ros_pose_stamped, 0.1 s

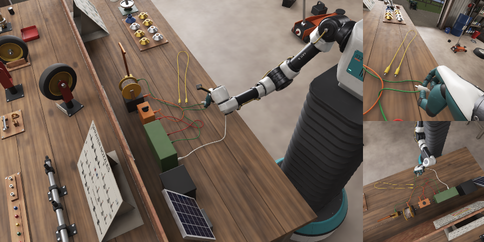R 406 -514 57, 29 -24 -93, -76 -65 -7, 2, tips 17 34 106, 19 56 108, 6 45 63, -10 42 56, -22 42 51. Base. Camera 1115 374 1313, -33 -54 -78, -81 58 -5
pose: {position: {x: 0.4062, y: -0.5140, z: 0.0566}, orientation: {x: 0.890, y: -0.415, z: 0.182, w: 0.047}}
gripper: {position: 0.0016}
thumb: {thumb_x: 0.0175, thumb_y: 0.0341, thumb_z: 0.1063}
index: {index_x: 0.0190, index_y: 0.0562, index_z: 0.1081}
middle: {middle_x: 0.0063, middle_y: 0.0452, middle_z: 0.0625}
ring: {ring_x: -0.0101, ring_y: 0.0425, ring_z: 0.0562}
little: {little_x: -0.0216, little_y: 0.0416, little_z: 0.0510}
base: {forward: 0.0000, left: 0.0000, turn_left: 0.000}

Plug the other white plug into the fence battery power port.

pose: {position: {x: 0.4126, y: -0.4955, z: 0.0604}, orientation: {x: 0.902, y: -0.391, z: 0.179, w: 0.029}}
gripper: {position: 0.0000}
thumb: {thumb_x: 0.0184, thumb_y: 0.0425, thumb_z: 0.1025}
index: {index_x: 0.0205, index_y: 0.0483, index_z: 0.1042}
middle: {middle_x: 0.0063, middle_y: 0.0445, middle_z: 0.0631}
ring: {ring_x: -0.0104, ring_y: 0.0422, ring_z: 0.0564}
little: {little_x: -0.0209, little_y: 0.0409, little_z: 0.0517}
base: {forward: 0.0000, left: -0.0001, turn_left: 0.000}
